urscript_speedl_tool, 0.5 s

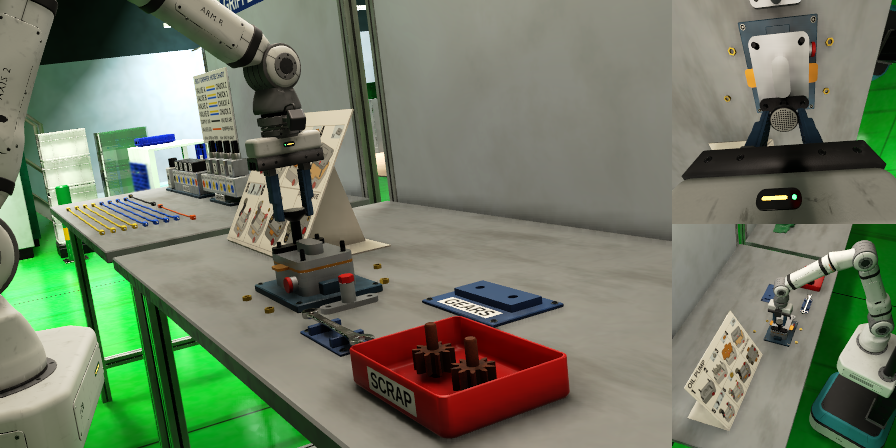R -92 177 1212, 0 100 0, -90 1 -43, 39. Camera 301, -2 17 99, 99 13 0

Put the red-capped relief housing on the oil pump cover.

speedl(in_tool([0.000, 0.000, -0.008, 0.00, 0.00, 0.00]), a=5)
rq_move(131)
